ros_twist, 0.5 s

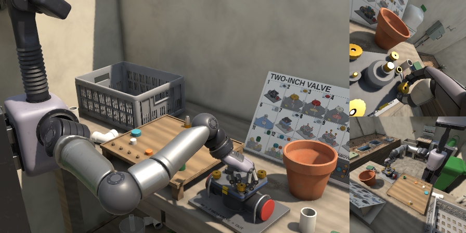R 444 -423 122, 0 1 -100, 68 -73 -1, 22, tips 12 22 104, 20 56 105, 5 56 105, -8 34 55. Base. Camera -179 -1133 768, 47 78 -42, 85 -53 -4

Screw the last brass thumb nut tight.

twist: {linear: {x: 0.002, y: 0.000, z: 0.001}, angular: {x: 0.00, y: 0.00, z: -1.86}}
gripper: {position: 0.004}
thumb: {thumb_x: 0.003, thumb_y: 0.033, thumb_z: -0.010}
index: {index_x: -0.001, index_y: -0.013, index_z: -0.005}
middle: {middle_x: -0.002, middle_y: -0.015, middle_z: -0.008}
ring: {ring_x: 0.000, ring_y: 0.000, ring_z: -0.006}
cmd_vel: {linear: {x: 0.000, y: 0.000}, angular: {z: 0.000}}
